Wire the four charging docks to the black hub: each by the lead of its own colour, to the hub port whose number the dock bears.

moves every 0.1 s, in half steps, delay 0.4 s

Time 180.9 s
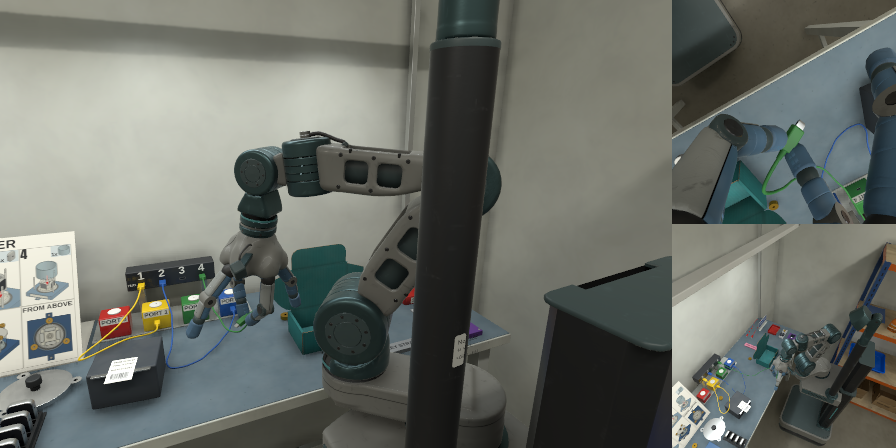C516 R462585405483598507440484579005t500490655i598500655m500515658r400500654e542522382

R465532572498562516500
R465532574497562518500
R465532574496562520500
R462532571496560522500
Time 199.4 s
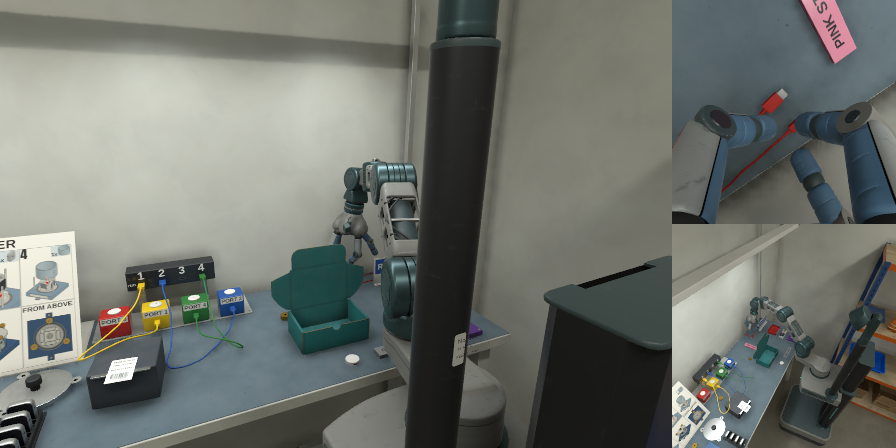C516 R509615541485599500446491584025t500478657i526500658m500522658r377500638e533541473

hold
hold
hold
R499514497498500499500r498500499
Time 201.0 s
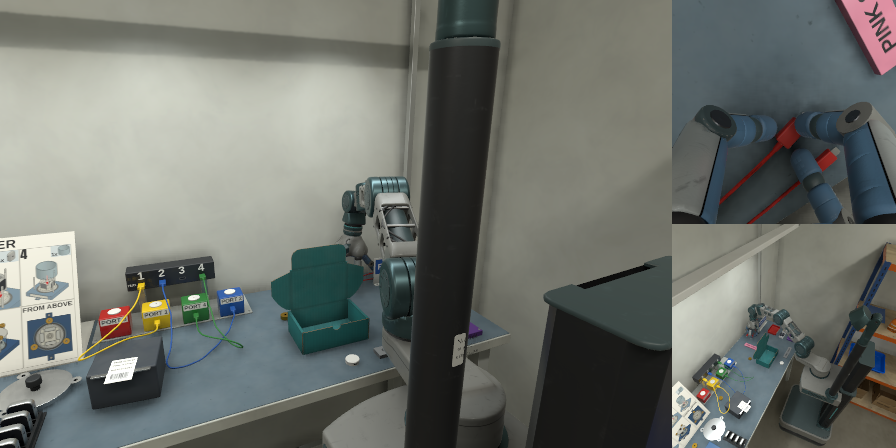C516 R510631540489599494447500585025t500478657i526500658m500522658r372500634e531547476

hold
Rt500503500m500498500
hold
Rm500498500
Rt500503500m500498500
Rt500503500m500498500
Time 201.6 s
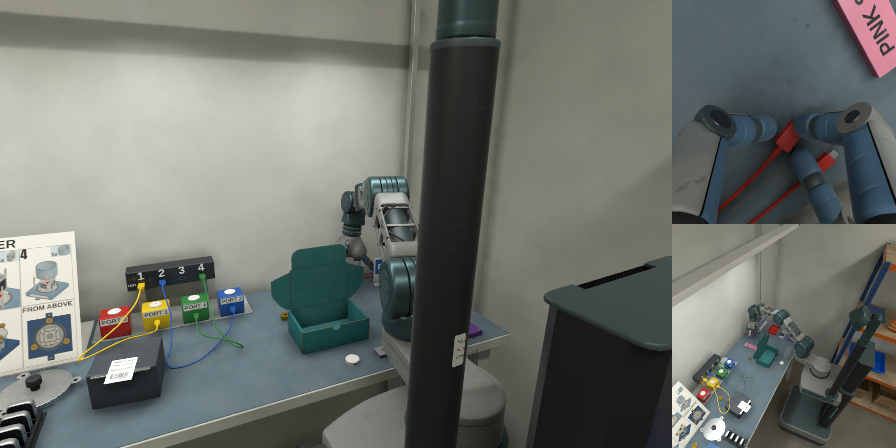C516 R509631539489599494447500585025t500478657i525500657m500522658r370500632e530547476

Rm500498500
Rt500503500m500498500
Rt500503500m500498500
Rm500498500
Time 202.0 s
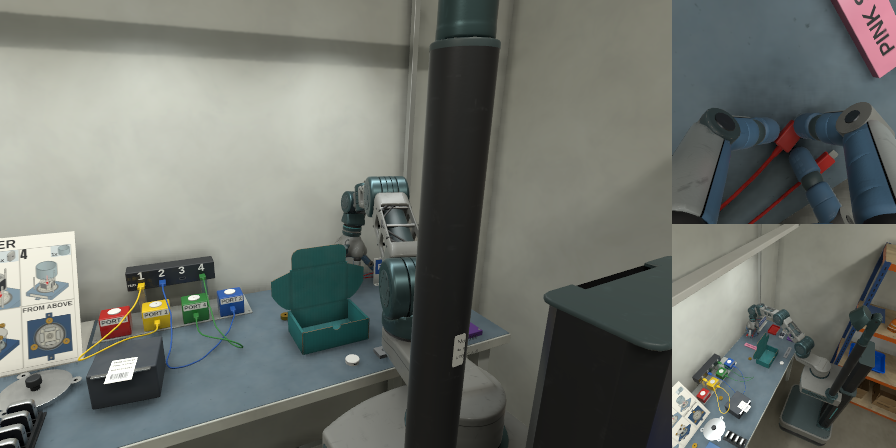C516 R509631539489599494447500585018t500482657i525500657m500520658r370500631e530547476

Rt500503500m500498500
Rt500503500m500498500
Rt500504500
Rt500505499
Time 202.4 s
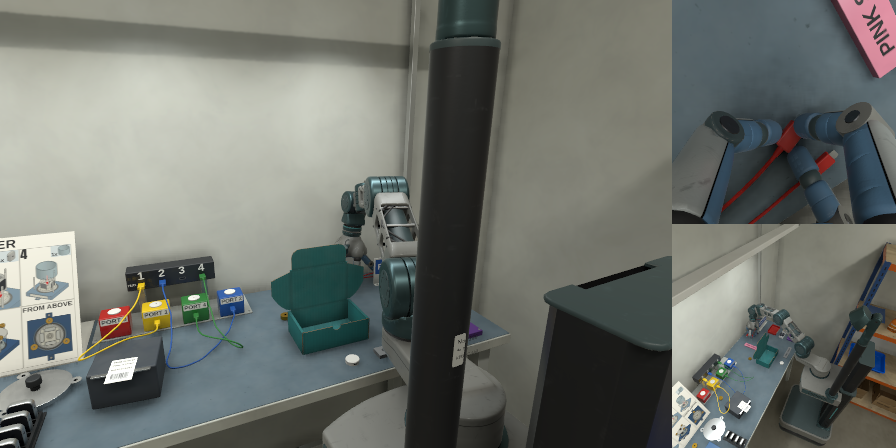C516 R509631539489599494447500585014t500484658i525500657m500518658r370500631e530547476

R497502501t500506497m500498500
R497492501
R498480499
R500472500t500498499m500495498
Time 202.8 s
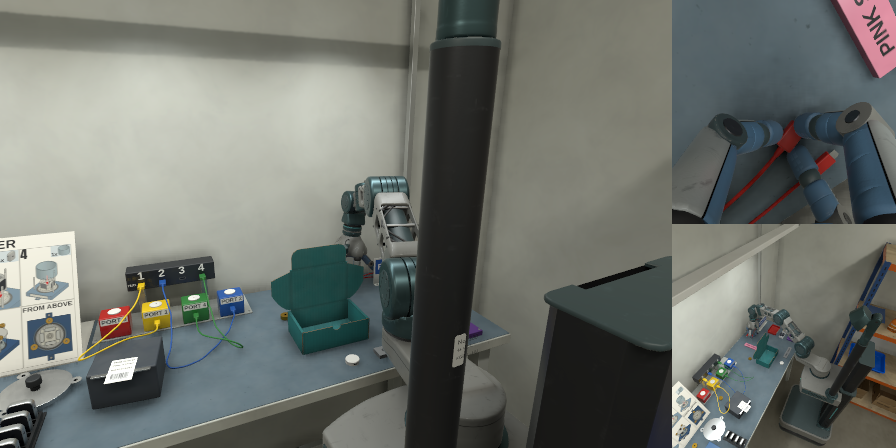C516 R509631539490599494447500585013t500485659i526500657m500518658r370500631e530547476

R502472501
R502482501t500497500
hold
Rt500501500m500496498
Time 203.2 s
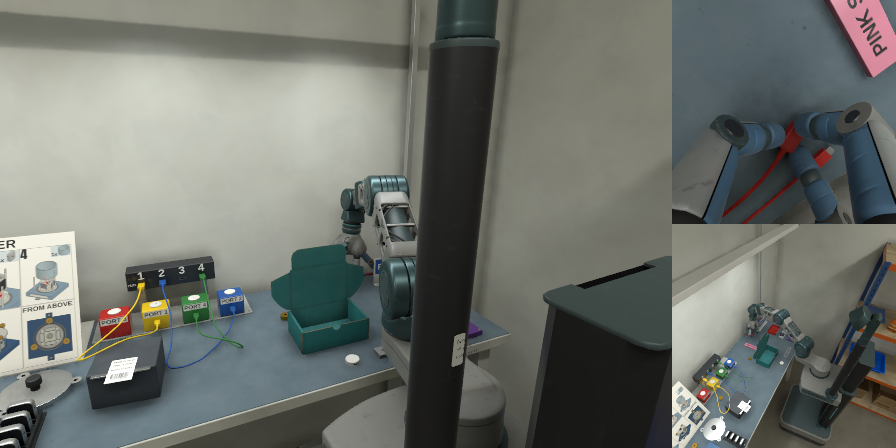C516 R509627539490599494447500585013t500487657i526500657m500520660r370500631e530546475

Rt500503500
R500496500t500506497i540500506m500489495r507500507
R500478500502500501500t500520488i593500485m500469480
R500456500504500501500t500531476i582500488m500454460
